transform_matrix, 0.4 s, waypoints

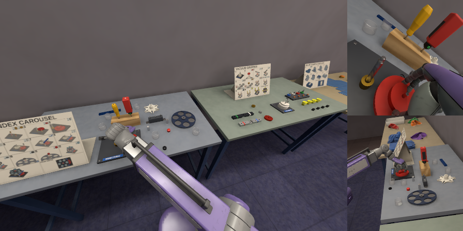R 501 413 47, 0 0 -100, 100 5 0, 49, tips 15 14 122, 24 83 123, 6 73 122, -8 28 65, -17 31 57. Base. Camera 39 166 644, 74 -6 -67, -8 -100 0
matrix: -0.048 0.999 0.003 0.501 0.999 0.048 -0.001 0.413 -0.001 0.003 -1.000 0.047; gripper: 0.049; thumb: 0.015 0.014 0.122; index: 0.024 0.083 0.123; middle: 0.006 0.073 0.122; ring: -0.008 0.028 0.065; little: -0.017 0.031 0.057
base: 0.000 0.000 0.000

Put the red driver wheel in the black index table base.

matrix: -0.048 0.999 0.003 0.501 0.999 0.048 0.000 0.413 0.000 0.003 -1.000 0.046; gripper: 0.051; thumb: 0.016 0.013 0.122; index: 0.024 0.084 0.123; middle: 0.006 0.074 0.122; little: -0.016 0.031 0.057
